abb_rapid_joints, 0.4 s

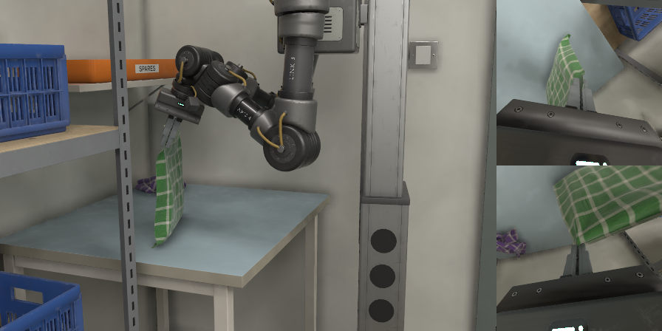R joints 9 3 -31 122 3 -98 29, 476 -85 1049, 49 16 -86, -5 99 16, 2. L joints -2 3 -17 135 -5 -108 -49, 406 175 1042, 41 -5 -91, 86 35 36, 2. Torso joints 945. Base. Camera -79 1489 1236, 21 -96 -18, -98 -21 -1
T_ROB_R: MoveAbsJ [9.3,3.3,-31.0,122.1,3.5,-98.1,28.5], vmax, fine, tool0;
T_ROB_R: g_MoveTo 2.2;
T_ROB_L: MoveAbsJ [-2.3,3.5,-16.9,134.6,-4.7,-107.6,-48.6], vmax, fine, tool0;
T_ROB_L: g_MoveTo 1.9;
Set_torso [945.0];
Set_base [0.0,0.0,0.0];

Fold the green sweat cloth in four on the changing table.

T_ROB_R: MoveAbsJ [17.3,2.4,-33.7,117.9,0.7,-94.8,28.3], vmax, fine, tool0;
T_ROB_R: g_MoveTo 1.9;
T_ROB_L: MoveAbsJ [5.5,2.7,-12.3,132.7,-1.6,-110.2,-54.2], vmax, fine, tool0;
T_ROB_L: g_MoveTo 3.0;
